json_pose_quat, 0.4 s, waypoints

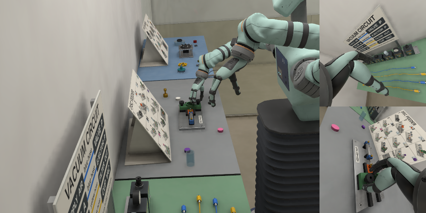R 438 -277 62, 0 0 -100, 68 73 1, 40, tips 13 13 105, 21 66 105, 5 65 105. L 401 520 441, 0 0 -100, -82 -57 0, 81, tips 13 10 103, 18 -89 104, 3 -90 105. Base. Camera 529 1565 922, 5 -90 -43, -100 -2 -7
{"right": {"position": [0.438, -0.277, 0.062], "rotation": [0.001, 0.367, 0.930, 0.002], "gripper": 0.040, "thumb": [0.013, 0.013, 0.105], "index": [0.021, 0.066, 0.105], "middle": [0.005, 0.065, 0.105]}, "left": {"position": [0.401, 0.520, 0.441], "rotation": [0.001, -0.887, 0.461, 0.000], "gripper": 0.081, "thumb": [0.013, 0.010, 0.103], "index": [0.018, -0.089, 0.104], "middle": [0.003, -0.090, 0.105]}, "base": [0.000, 0.000, 0.000]}

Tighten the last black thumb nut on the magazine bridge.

{"right": {"position": [0.439, -0.266, 0.067], "rotation": [-0.001, 0.345, 0.939, -0.002], "thumb": [0.013, 0.013, 0.104], "middle": [0.005, 0.066, 0.105]}, "left": {"position": [0.400, 0.520, 0.441]}}
